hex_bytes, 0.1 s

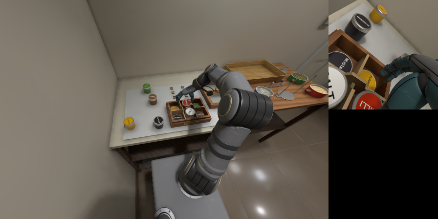R 124 484 453, 1 100 0, -100 0 3, 67, tips 12 -1 105, 20 79 105, 5 79 105. Base. Camera 586, 0 78 63, 100 0 0

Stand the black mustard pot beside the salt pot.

8BE8D97F78027FF8792BE800800800800800800800800800800800800
